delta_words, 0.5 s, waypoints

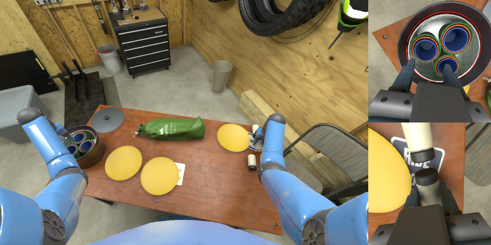R 444 831 451, 0 100 0, 98 0 -18, 41. L -591 700 375, -2 100 2, 65 0 76, 58. Base. Head 0 54. Camera 875, 0 81 59, 100 0 0

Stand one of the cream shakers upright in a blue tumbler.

R left 54 up 71 near 30 tipaway 3 ccw 5 tipright 1 close 10 L right 138 up 6 away 16 tipaway 8 cw 4 tipleft 5 B500500500
